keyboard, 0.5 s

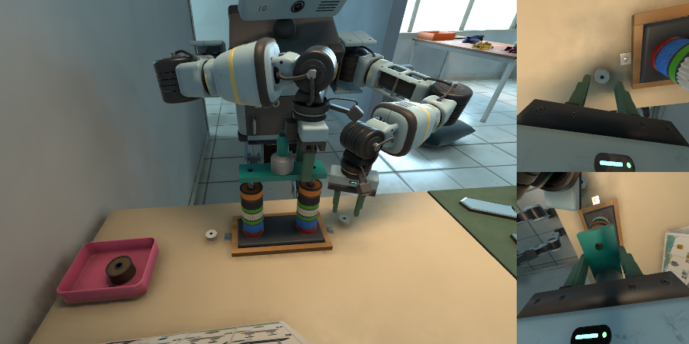R 93 302 463, -2 100 1, 5 1 -100, 53. L 226 461 499, 1 100 -1, -95 1 31, 44. Base. Camera 511, -1 56 83, 100 2 0

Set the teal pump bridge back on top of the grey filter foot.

R> d1 f11 x10
